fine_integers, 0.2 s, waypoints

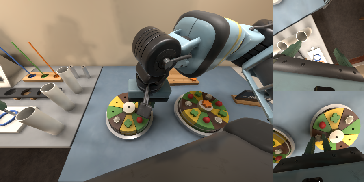R 366 -98 86, 0 1 -100, 26 97 1, 24. L 380 308 194, -1 0 -100, -58 81 0, 110. Base. Head -16 50. Camera 215 -21 378, 62 -18 -77, -28 -96 0
36578,-9798,8579,-4131,-31100,-180,2380,37961,30847,19414,9589,-29831,29,11000,0,0,0,-2808,8714

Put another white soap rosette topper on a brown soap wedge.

36578,-9798,7979,-4133,-31103,-185,1888,37962,30874,19411,9588,-29832,28,11000,0,-1,0,-2808,8711
